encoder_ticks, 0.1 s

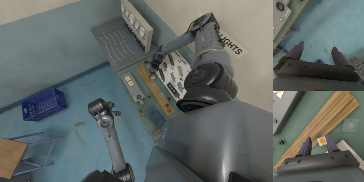R joints 31 83 -88 86 -25 5 -106, 270 -558 877, 13 14 -98, 31 -94 -9, 48. L joints 14 -7 -44 99 12 -115 34, 388 -53 1056, 0 0 -100, 0 100 0, 94. Torso joints 619. Base. Camera 183 -50 1726, 15 -32 -94, -91 -42 0
2397,2989,1045,3029,1768,2103,841,48,2208,1967,1542,3179,2181,742,2436,94,619,0,0,2048

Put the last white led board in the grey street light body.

2361,2991,1020,2979,1823,2181,734,48,2209,1968,1542,3179,2181,742,2436,94,619,0,0,2048
